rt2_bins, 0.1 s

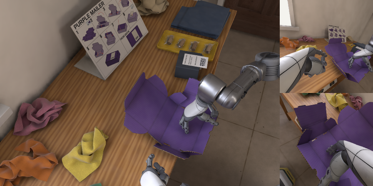R 618 -5 830, -44 -14 -88, 84 27 -47, 104, tips 9 -10 133, 25 113 135, 6 113 135, -11 113 132. L 662 278 928, -20 -68 -71, -96 28 0, 0, tips 27 -85 102, 31 -119 131, 5 -43 71, -11 -41 63. Base. Camera 558 685 1832, 28 -58 -77, -90 -43 -1

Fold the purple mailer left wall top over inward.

0 127 130 127 130 119 118 1 128 128 128 128 128 128 128 128 128 128 128 128 128 128 128 128 128 128 255 128 128 128 128 128 128 128 128 128 128 128 128 128 128 128
